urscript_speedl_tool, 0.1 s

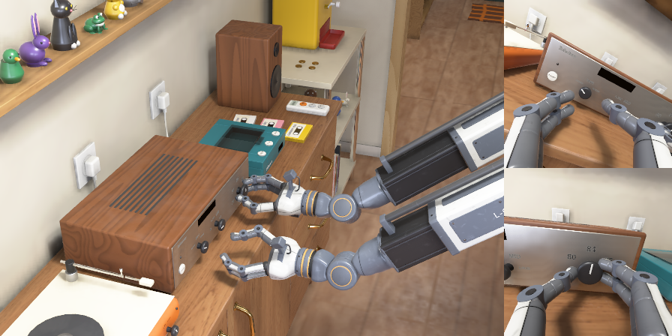R -17 915 1450, -93 5 37, 36 -15 92, 29, tips 0 -22 145, 12 23 146, -12 24 147. L -43 917 1229, -93 5 36, 31 -42 85, 39, tips 0 28 145, 12 -27 146, -12 -27 146. Camera 1718, 0 50 86, 100 0 0

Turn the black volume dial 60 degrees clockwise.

speedl(in_tool([0.001, 0.007, 0.000, 0.01, 0.01, 2.01]), a=5) # right
rq_move(227) # right
set_thumb([0.000, 0.000, 0.000]) # right
set_index([0.000, 0.000, 0.000]) # right
set_middle([0.000, 0.000, 0.000]) # right
speedl(in_tool([0.000, 0.000, 0.000, 0.00, 0.00, 0.00]), a=5) # left
rq_move(177) # left
set_thumb([0.000, 0.000, 0.000]) # left
set_index([0.000, 0.000, 0.000]) # left
set_middle([0.000, 0.000, 0.000]) # left
